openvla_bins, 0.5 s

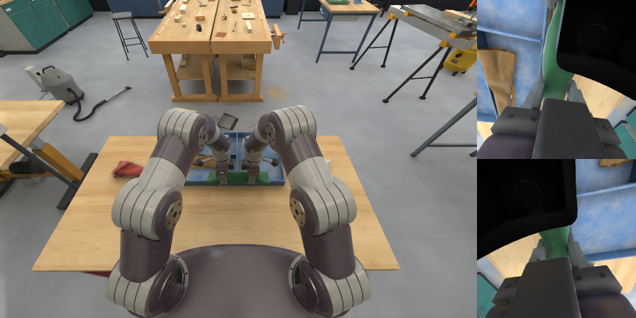R 58 81 847, 0 61 80, -1 -80 61, 42. L -66 82 846, 0 62 78, 1 78 -62, 46. Base. Head 0 52. Camera 1675, 0 -61 -79

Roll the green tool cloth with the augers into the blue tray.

128 128 128 128 128 128 90 128 128 128 128 128 128 99 139 140 128 128 128
